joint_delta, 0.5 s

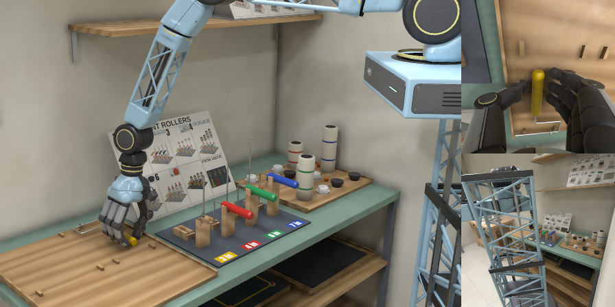R joints 16 79 3 78 9 20 -70, 783 -150 40, 9 9 -99, 69 72 12, 37, tips 0 -31 176, 30 29 178, 0 29 178, -30 28 178. Torso joints 887. Base. Camera 507 1262 750, 0 -95 -32, -100 0 1

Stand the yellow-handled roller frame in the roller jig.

R500502501499500498499485t500509500i500491500m500491500r500491500
